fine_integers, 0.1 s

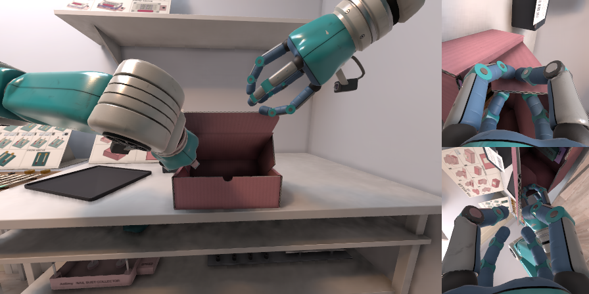R 445 -11 1034, 45 73 -52, -89 41 -21, 26, tips 0 -20 123, 20 0 123, 0 20 123, -19 0 123. L 497 153 912, 88 18 -43, 12 80 58, 3, tips 0 9 116, 9 0 120, 0 -7 119, -7 0 118. Base. Head 9 10. Camera 169 14 993, 97 15 -17, 15 -99 0
44511,-1060,103410,-12625,17375,4537,2584,0,-1954,12306,1970,0,12275,0,1969,12287,-1897,0,12263,49707,15285,91232,5168,19996,5671,265,0,865,11649,899,0,11977,0,-740,11902,-683,0,11763,0,0,0,1544,1670

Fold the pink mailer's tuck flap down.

44642,-826,103776,-12748,17260,4904,2620,0,-1953,12264,1983,0,12272,0,1925,12230,-1848,0,12213,49744,15291,90892,5275,20157,5651,0,0,-505,10730,-1895,0,9509,0,1867,9583,1802,0,9614,-21,0,-1,1545,1673
